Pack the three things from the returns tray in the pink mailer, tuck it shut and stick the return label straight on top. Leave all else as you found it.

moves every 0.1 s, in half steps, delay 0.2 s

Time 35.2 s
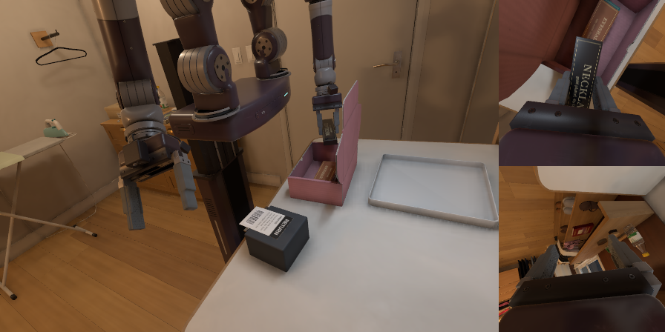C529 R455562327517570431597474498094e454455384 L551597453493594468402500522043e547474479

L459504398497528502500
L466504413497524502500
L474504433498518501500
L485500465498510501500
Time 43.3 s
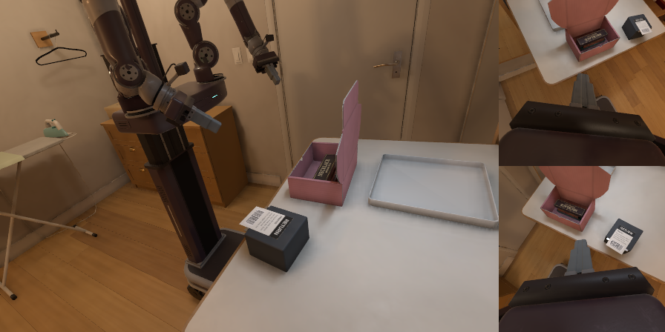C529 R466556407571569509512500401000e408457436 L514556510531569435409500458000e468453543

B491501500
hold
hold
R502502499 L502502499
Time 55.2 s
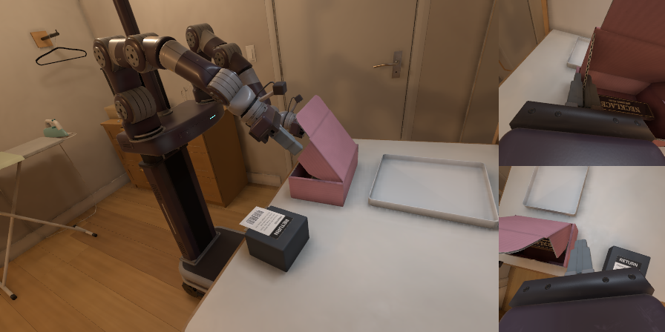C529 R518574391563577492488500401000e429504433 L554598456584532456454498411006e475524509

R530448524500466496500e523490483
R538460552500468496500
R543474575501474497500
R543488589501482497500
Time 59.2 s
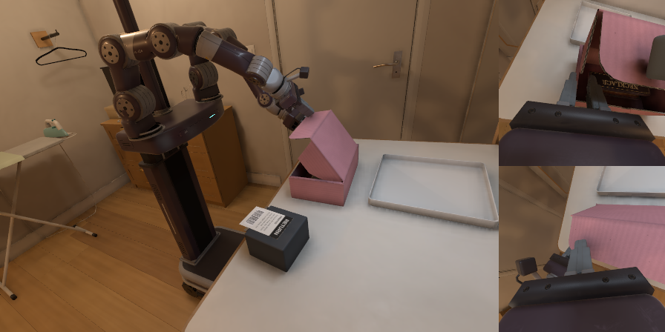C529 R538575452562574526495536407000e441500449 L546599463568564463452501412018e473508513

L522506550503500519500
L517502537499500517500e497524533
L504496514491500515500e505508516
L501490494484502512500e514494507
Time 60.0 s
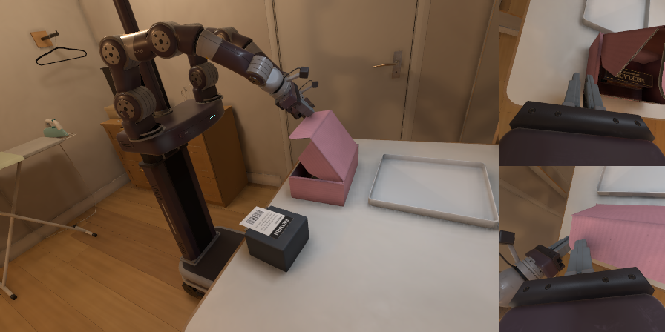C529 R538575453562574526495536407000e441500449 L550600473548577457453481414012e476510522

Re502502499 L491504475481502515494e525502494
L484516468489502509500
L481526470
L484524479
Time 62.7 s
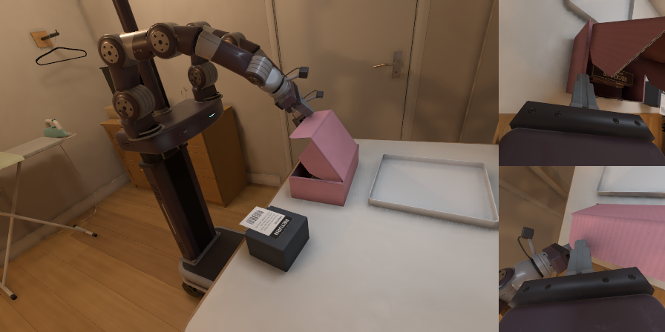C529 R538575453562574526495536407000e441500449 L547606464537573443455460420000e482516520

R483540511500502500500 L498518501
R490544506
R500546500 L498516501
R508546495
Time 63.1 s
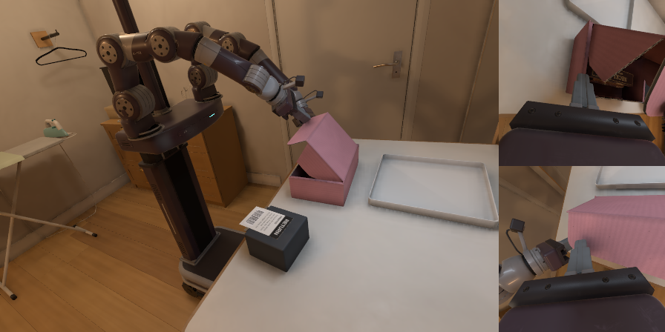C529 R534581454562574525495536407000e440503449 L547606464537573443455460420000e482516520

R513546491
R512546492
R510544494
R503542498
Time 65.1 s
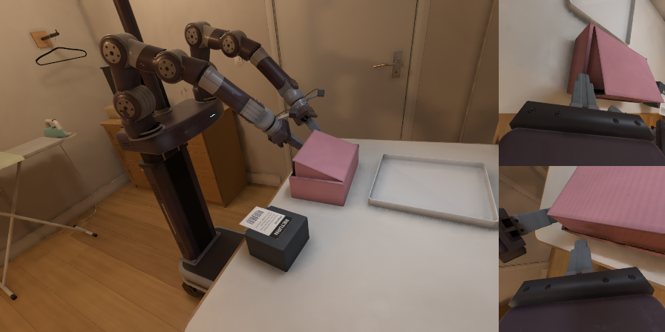C529 R527604454562576521497529404000e438516450 L549604465537574444456461419000e482513520

R476478444467486500500 L516464485514530489500
R478478443467486500500 L518470484513532487500
R476478444465486501500 L514470484513532487500
R475476447465486501500 L510472482513532487500
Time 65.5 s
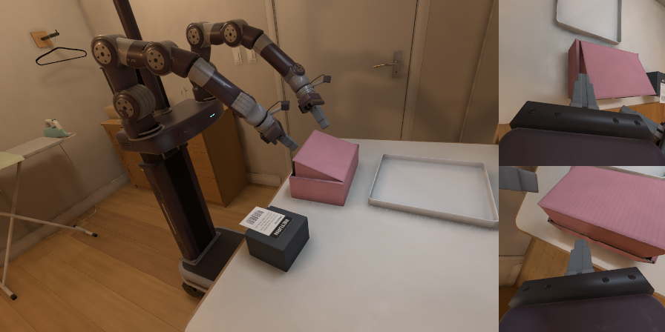C529 R521599443561579509508506400000e433509449 L553593463531576444438471427000e487505518

R474474445466486498500 L503478475513532487500
R476476444466486498500 L487488461513530487500
R478478443465486501500 L471496447511530488500
R478482443465488501500 L466502443511532488500
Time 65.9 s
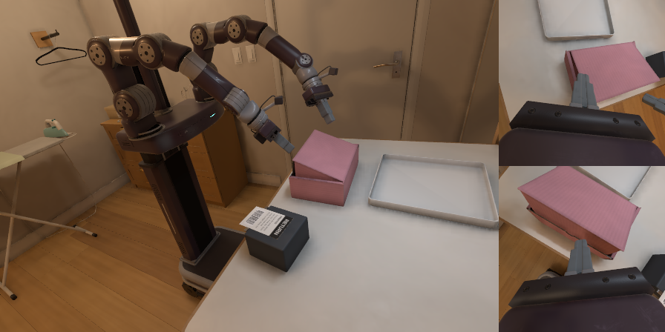C529 R516595431561579496519480404000e429504448 L556588458525579445419485443000e490503516

R481486441464492499500 L467510448511530488500
R484492439462498500500 L472532468508520490500
R486498438462502500500e518490491 L482550487
R490500440462502500500 L487550501500502500500
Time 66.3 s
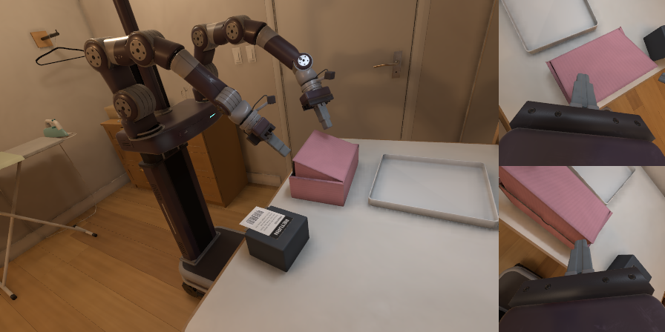C529 R512591419562576481527456414000e426502447 L550589447519583447407498463000e489503509

R488500441462502500500 L490538506
R484500441462502500500 L490534506
R472502442462500500510 L490536506500500500500
R445504447468496502500 L493532504
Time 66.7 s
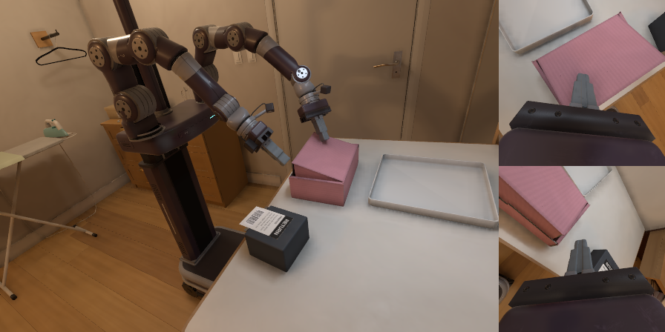C529 R510591405562568461527434430000e429501445 L547599445519583447406500467000e490509507

R418506457473492503508 L496526505
R402508470477488505500 L498518504
R398510475483486506508 L497512502
R398512475484486505500 L498508501
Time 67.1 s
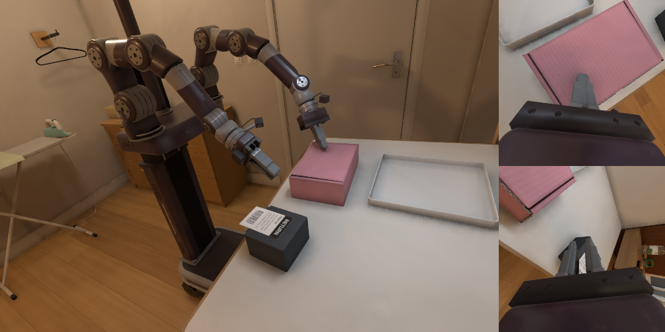C529 R499593394563558448531420448017e424505443 L546606446518583447406500467000e490514507

R401512475484486505505 L498504504
R418510479487490506500 L498486504
R436508486489492505500 L498460504500500500510
R463502495 L500432514499498498508
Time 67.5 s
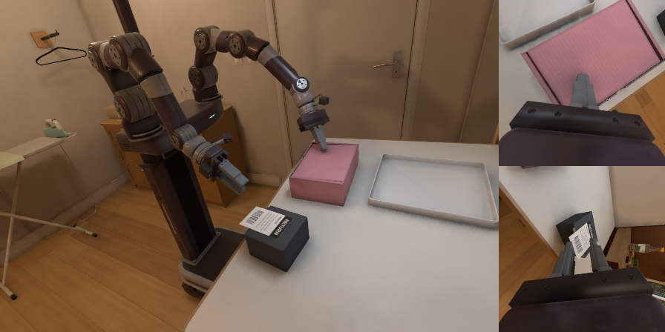C529 R476595388567554449539416463030e415502439 L546607446519583447406500467000e490515506

R486498500 L497422533496494498525e473448532
L499434562492488495500
L499454588488482493521
R499498503 L500466600486480493500
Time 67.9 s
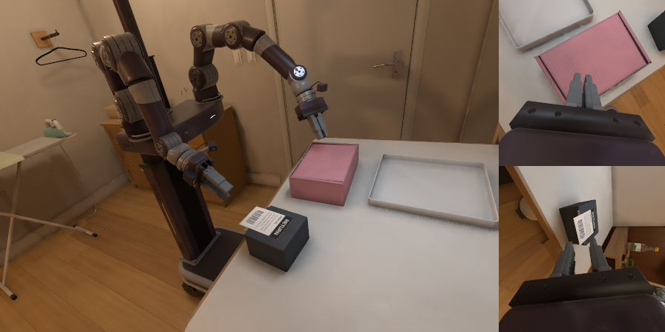C529 R468596386568553449542415468030e413502436 L546594449521582446406501465023e486506511

L500470604486480493519
L500470604486480493500
L499472603486480493519e460480552
L499472603487480491500
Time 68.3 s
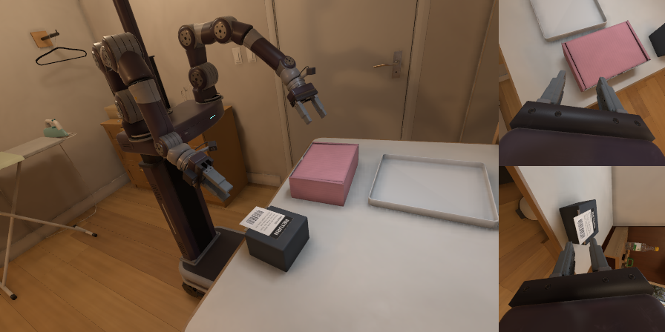C529 R468596386568553449542415468030e413502436 L546586469534574442413502451063e475501525

L501472602488480493512
Re544478446 L501478587490484495500e497470518
L502482565492488495500
L503490534496492498500
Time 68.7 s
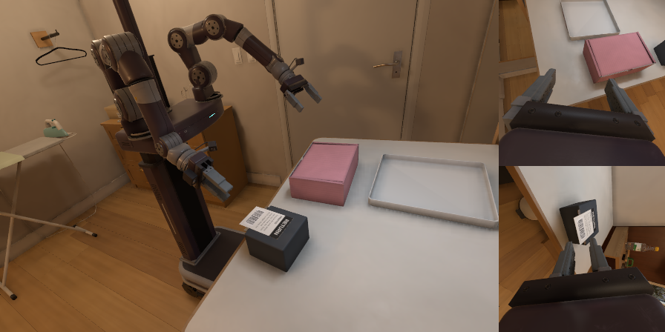C529 R468597386568553449542415468030e413501435 L545579492547565441421501438094e467495536

hold
L498498504
L498498504
R500502500
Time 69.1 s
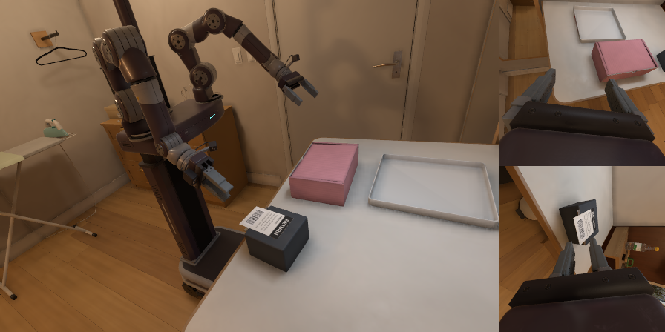C529 R468596386568553449542415468030e419499428 L546577500552562441425500434094e467492538

R511520491
R524538482500498500500
R536550475
R540550470500498500500
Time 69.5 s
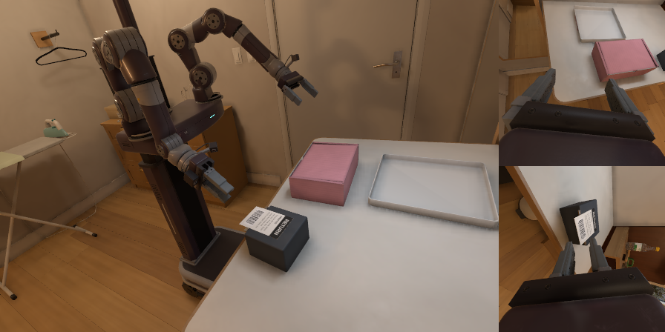C529 R470600385568553449542415468030e422503425 L545577501552562441425500434094e467492539

R537534472
R531514478500500500492
R524496485
R517482489500500500484
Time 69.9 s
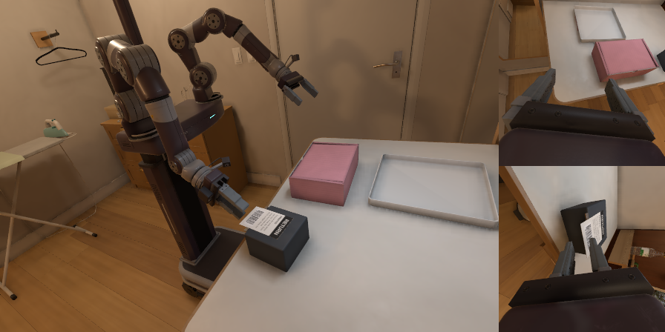C529 R478609379568553450542415469030e427511421 L546577501552562441425500434094e467492539

R507478493
R503480498
R500488500
hold
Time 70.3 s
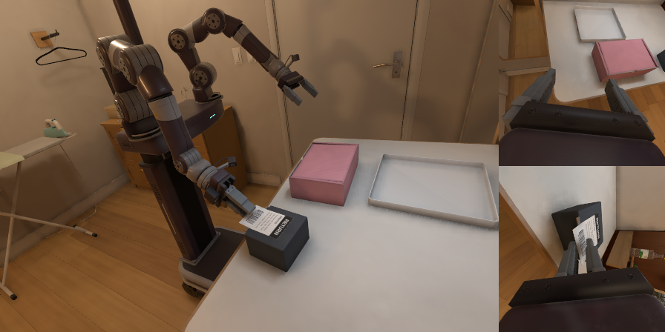C529 R482607376568553450542415468014e428510421 L545577501552562441425500434094e467492539

hold
R498498501500500500486
hold
hold
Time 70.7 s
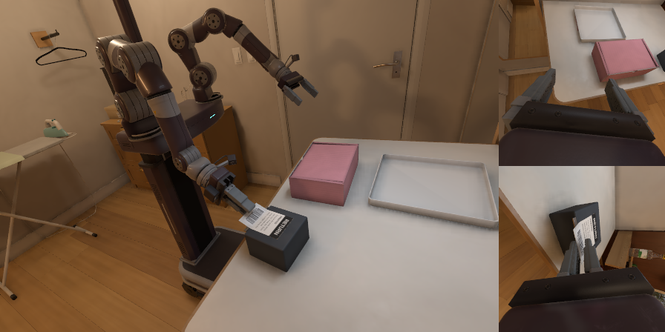C529 R482605376568553450543415468014e428509421 L546577501552562441425500434094e467492539

hold
R498486501
R497468502
R495448503
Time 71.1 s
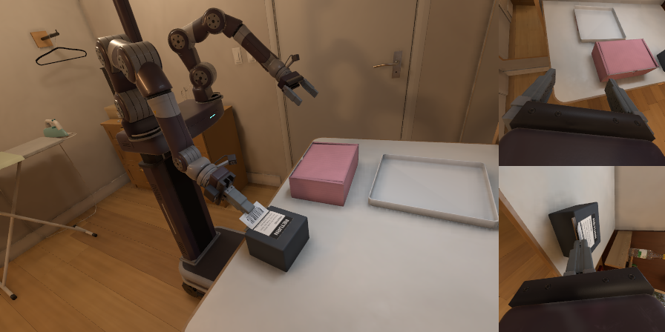C529 R482605376568553449542415469000e428509422 L546577501552562441425500434094e467492539

R493436507
R492426510
R494424513500498500500
R516434528501498502500e488446536 Le500500500
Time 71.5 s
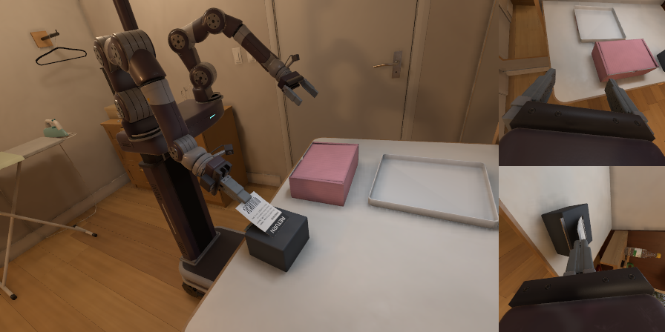C529 R481595377568553450543415468000e424500425 L545577501552562441425500434094e467492539

R538450549501496502500e510454534 Le500500500
R559472562501496502500e527474530
R569490567502496503500e535492532
R573496570502494503500e537500531
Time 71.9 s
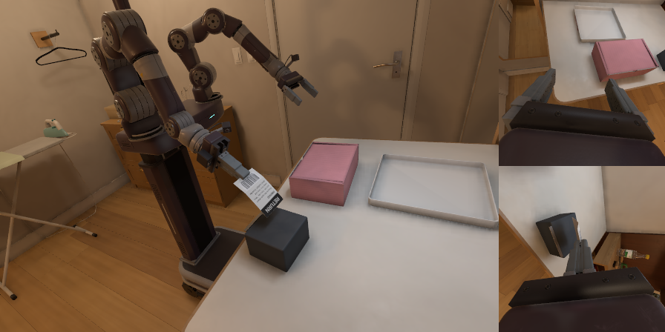C529 R484581383568554451544416468000e421489433 L545577501552562441425500434094e467492539

R570498569503494501500e537504531
R570498569503494501500e540504529 Le498500501
R570498569502494503500
R572498568502494503500
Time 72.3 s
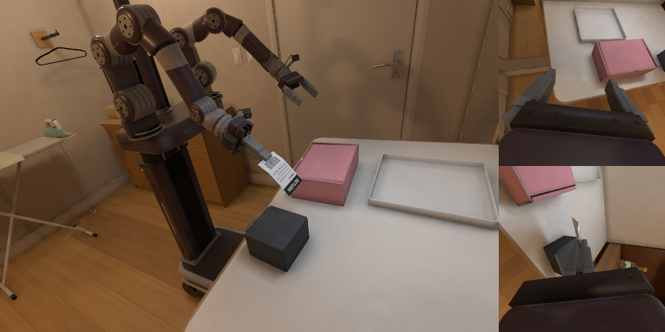C529 R500581398568556453547417469000e429488440 L546577501552562441425500434094e467491538

R570498569504494502500
R571498571
R570498569501494502500
R570498569502494503500
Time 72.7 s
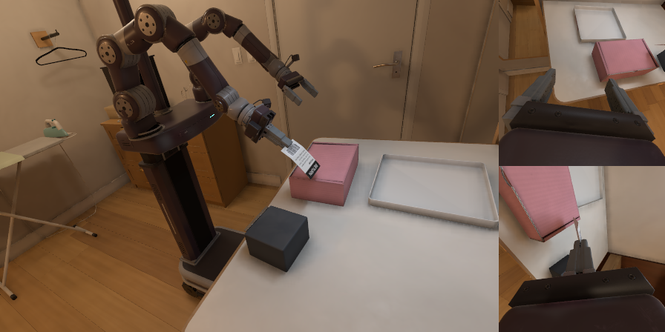C529 R516581413568559457550419469000e439489447 L546577501552562441425500434094e467492538

R566498567504494502500
R557496556
R544496543502496499500
R524496523
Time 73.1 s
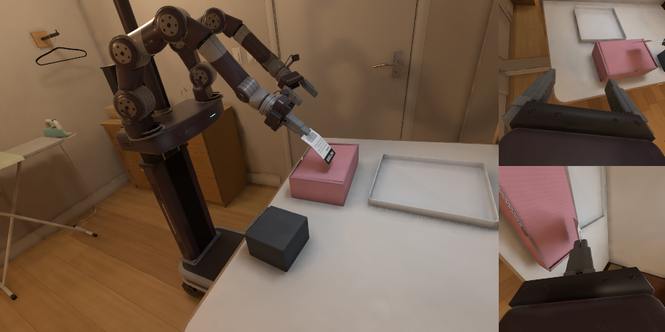C529 R532581428568561460553421469000e448492454 L546577501552562441425500434094e467492539

R506496506500498500500
hold
hold
hold
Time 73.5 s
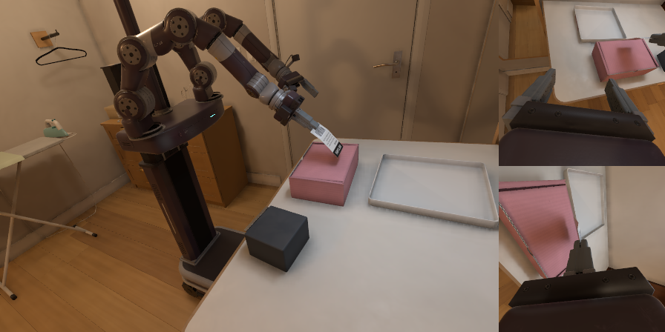C529 R538581434568562461554421470000e452493457 L546577501552562441425500434094e467492539

hold
hold
R496498498
hold
hold
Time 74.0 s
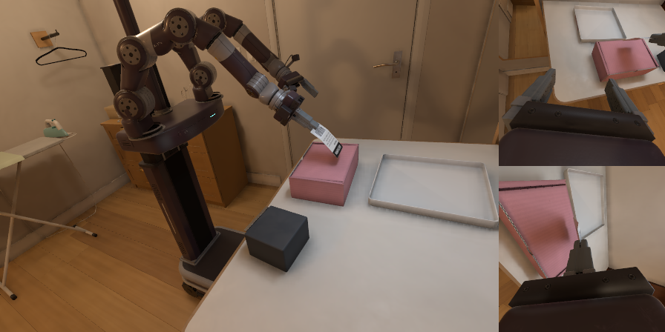C529 R538581434569562461554421470000e452493457 L546577501552562441425500434094e467492539

hold
R497512499
R496528500
R494540502
R494546502500498500500
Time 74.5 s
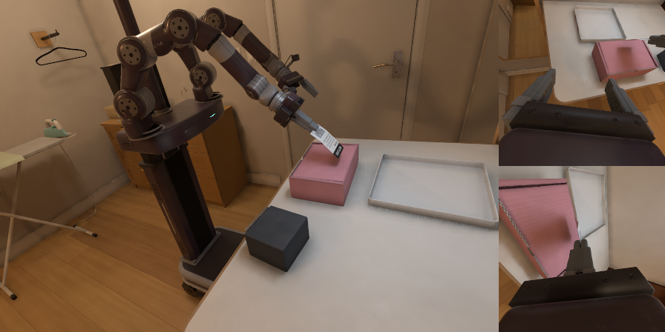C529 R538584434569562461554421470000e453495457 L546577501552562441425500434094e467492539

R492546503
R489542505
R487536506
R487532506
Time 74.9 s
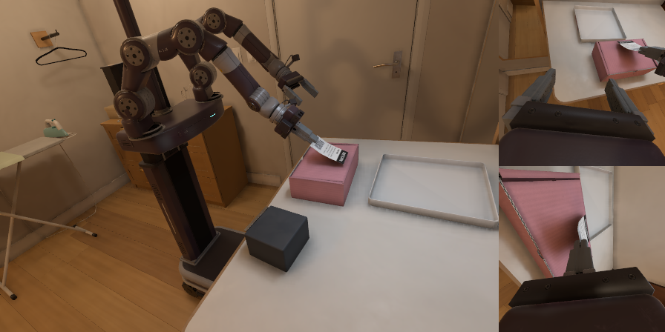C529 R537593434569562462554421470000e455501457 L546577501552562441425500434094e467492539

R489530505
R490528504
R492522503
R494516502500500500512
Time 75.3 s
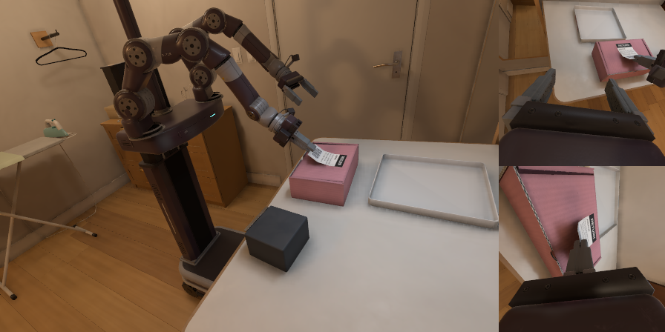C529 R535601435569562462554421470000e457506457 L546577501552562441425500434094e467492539

R494508502
hold
hold
hold
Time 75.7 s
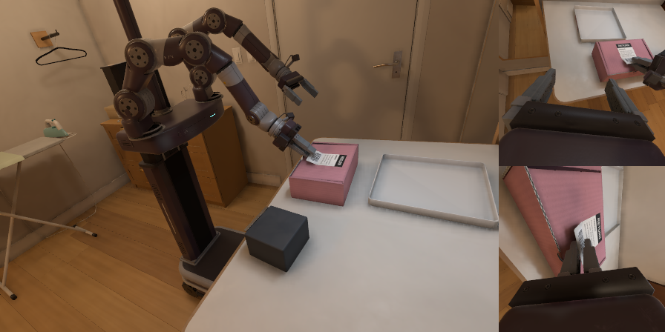C529 R534604436569562462554421471012e458509458 L546577501552562441425500434094e467492539

hold
hold
R484494508
R471490514502500499496
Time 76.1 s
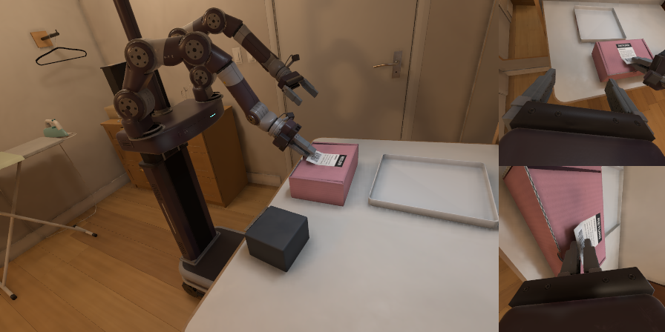C529 R534604436569562462554421470012e458509458 L546577501552562441425500434094e467492539

R471484514504500502500
R481480507504500507492
R515494490506500513500
R545512474508500516500
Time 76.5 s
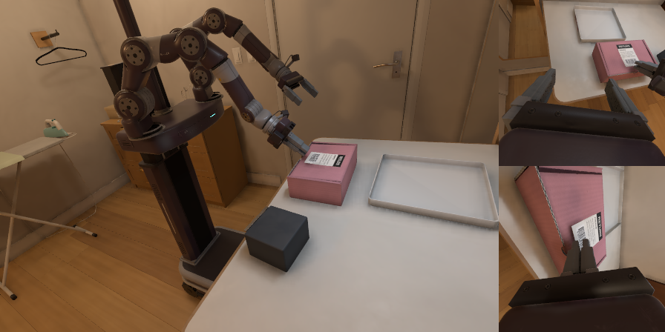C529 R529602438568563463555423469000e455506459 L545577501552562441425500434094e467492539

R536530479506500510500
R512534492
R497520499
R494506502
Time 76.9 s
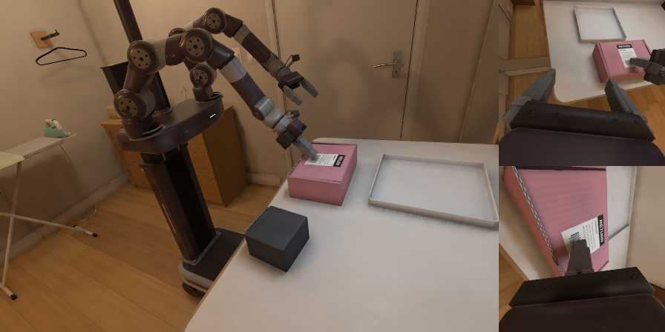C529 R536606435562571466562429466000e460507456 L546577501552562441425500434094e467492539

R497490499
R506476494
R532476480
R548490471
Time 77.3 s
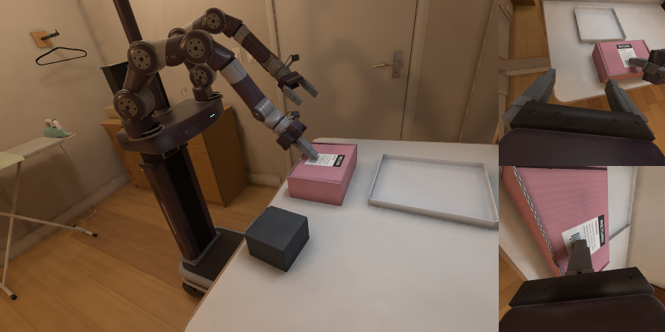C529 R537605435562570466561429466000e460508456 L546577501552562441425500434094e467492539

R532514480
R509530492
R500522500
R497508502
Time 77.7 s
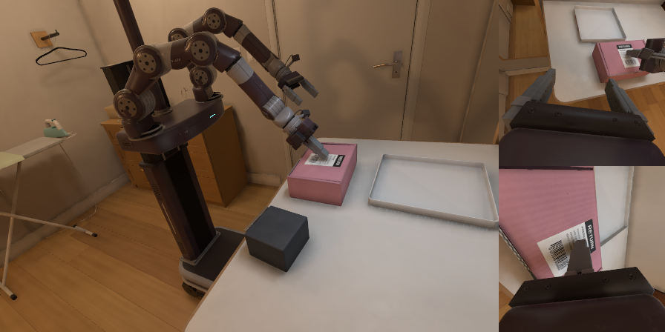C529 R545606430562570466561429466000e464512453 L546577501552562441425500434094e467492539

R499492498
R507476496
R531476482
R547492473
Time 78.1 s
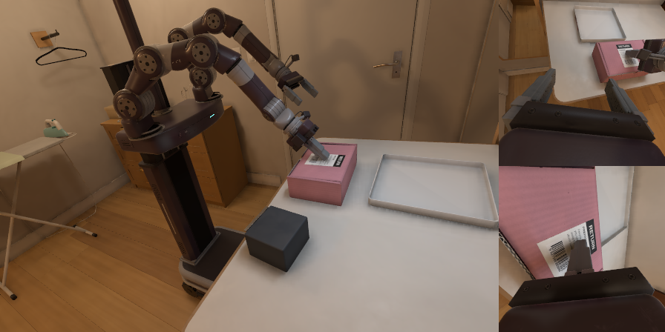C529 R545605430562570466562429466000e464512453 L546577501552562441425500434094e467492539

R534514478
R509528492
R499520498
hold
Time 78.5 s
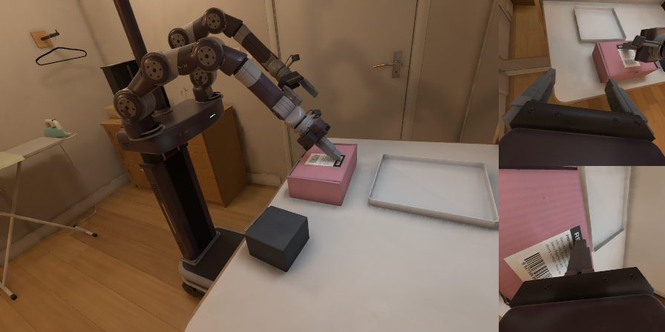C529 R553606426562570466561429466000e468515450 L546577501552562441425500434094e467492539

hold
hold
hold
hold
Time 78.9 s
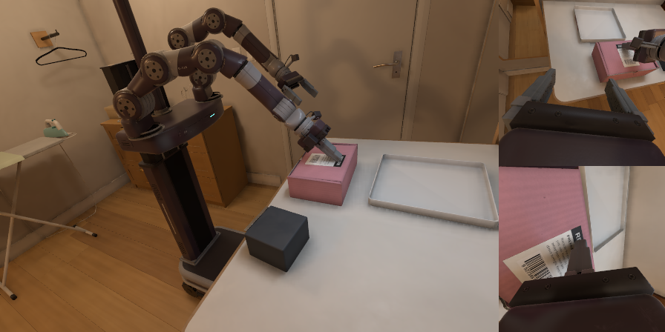C529 R553606426563570466561428466000e468516450 L545577501552562441425500434094e467492538

R496490500
R490466499501500502513
R474438493499500498500
R450428485498500497522
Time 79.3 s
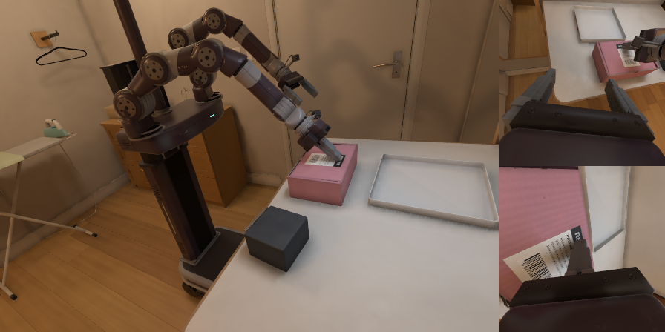C529 R553604426562570466561429466002e468515450 L546577501552562441425500434094e467492539

R427434475496500493500
R413448468495500492522
R408456468495500492500
R407456467495502492522
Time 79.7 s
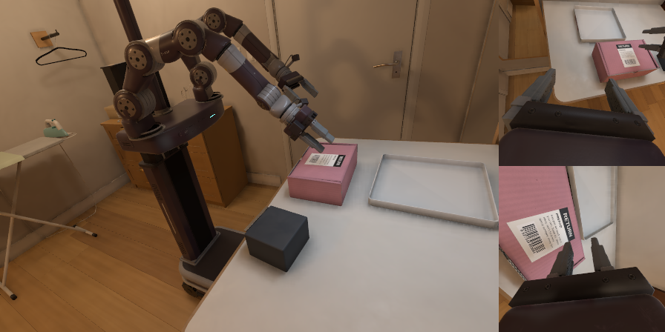C529 R541590422566567465558425468050e459502449 L545577501552562441425500434094e467492539

R407456467495502492500
R411458469495502492514
R423464473496500493500
R441472478497500495500
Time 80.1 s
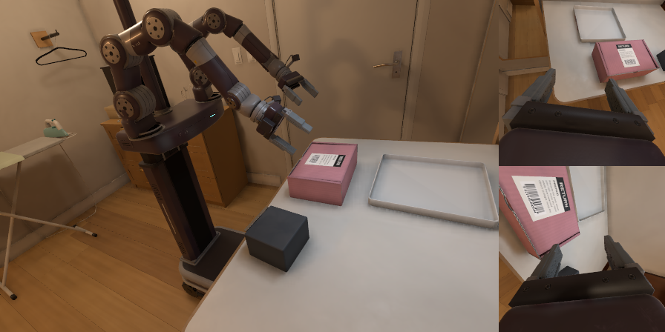C529 R521581415570560462553420471093e441492447 L546577501552562441425500434094e467492539

R466484488
R488494496
hold
hold
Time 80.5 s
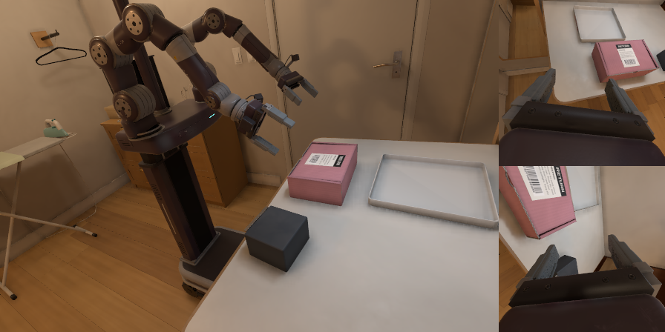C529 R511575411572557461550418473094e430487446 L545577501552562441425500434094e467492539

hold
hold
hold
hold
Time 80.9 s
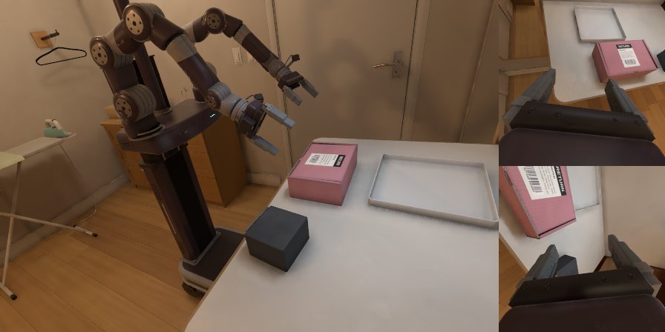C529 R511576411572557461550418472094e430487446 L546577501552562441425500434094e467492538

hold
hold
hold
hold
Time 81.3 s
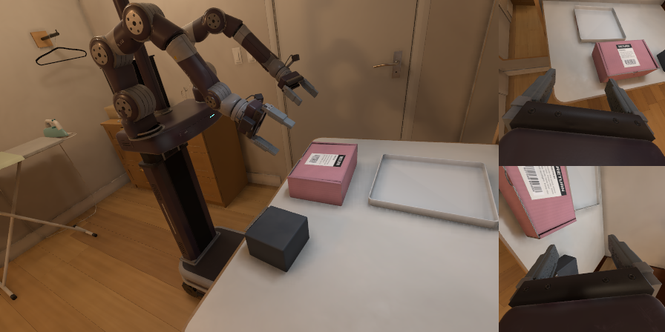C529 R511576411572557461550418472094e430487446 L546577501552562441425500434094e467492539

hold
hold
hold
hold
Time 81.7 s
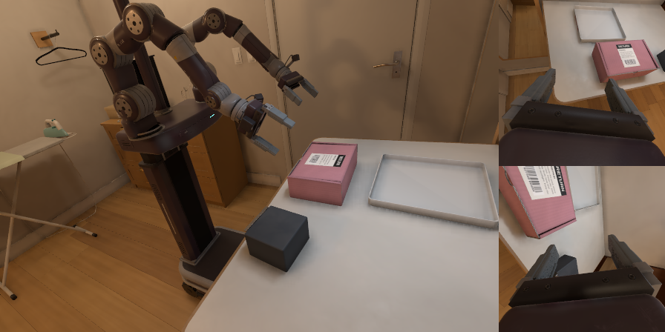C529 R511576411572557461550418472094e430487446 L546577501552562441425500434094e467492539

done
